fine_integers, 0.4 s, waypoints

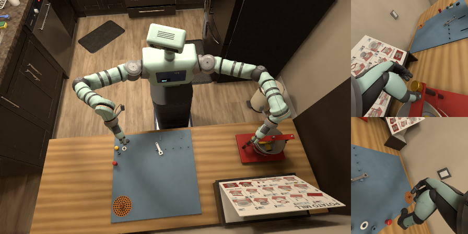R 508 -293 287, 3 -14 -99, 91 42 -3, 28, tips 13 12 90, 13 67 92, 5 36 62. L 556 422 227, 0 0 -100, -74 68 0, 40, tips 12 -13 105, 18 -65 105, 4 -66 105. Base. Camera 847 -36 1207, -43 3 -90, 10 99 -1
50818,-29321,28657,16328,25621,-1575,2760,1283,1156,9031,1295,6713,9163,544,3640,6207,55600,42234,22651,12647,-28740,48,3999,1241,-1295,10461,1772,-6539,10546,375,-6570,10528,0,0,0

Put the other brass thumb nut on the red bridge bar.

50805,-29377,28646,16324,25632,-1525,2784,1239,1111,9046,1275,6715,9155,546,3659,6178,55590,42192,24790,12645,-28736,54,3985,1235,-1299,10462,1768,-6479,10545,291,-6483,10521,6,43,-5
